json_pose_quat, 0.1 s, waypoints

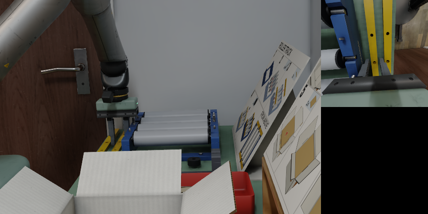R 337 359 14, 0 0 -100, -100 2 0, 29. Camera 575 -984 400, -9 97 -21, 100 7 -6
{"arm": {"position": [0.337, 0.359, 0.014], "rotation": [0.000, -0.701, 0.714, -0.001], "gripper": 0.029}}

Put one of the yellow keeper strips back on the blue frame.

{"arm": {"rotation": [0.001, -0.699, 0.715, -0.002], "gripper": 0.000}}
